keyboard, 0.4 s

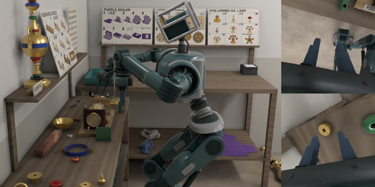R -264 619 2426, -42 90 11, 87 43 -23, 38. L -77 470 1632, 1 100 0, 0 0 100, 32. Base. Camera 1420, 0 25 97, 100 -1 0

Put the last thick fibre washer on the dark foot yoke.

B 0 -44 10.7
